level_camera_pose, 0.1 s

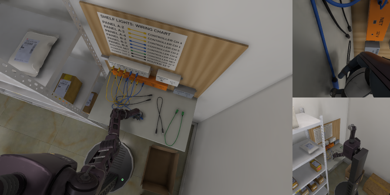R -33 1112 233, 58 70 -41, 63 -7 77, 13, tips 13 22 104, 13 57 105, 5 37 62, -8 34 56, -18 33 50. Base. Camera 1977, 1 94 33, 100 -1 0
R492778308558570459563493577013t500500500i500500500m500500500r500500500l500500500 B500500500

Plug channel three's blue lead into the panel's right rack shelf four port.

R492779308558571459563494577013m500500499r500500499
